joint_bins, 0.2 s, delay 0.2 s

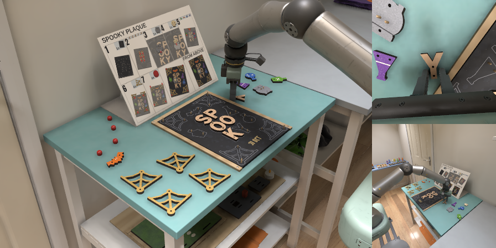R joints -3 60 -29 69 29 58 118, 679 -141 815, 0 0 -100, -55 83 0, 22. Torso joints 491. Base. Camera -42 883 1537, 56 -61 -56, -74 -67 -1

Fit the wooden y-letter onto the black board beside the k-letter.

128 128 128 128 128 128 128 0 128 128 128 128
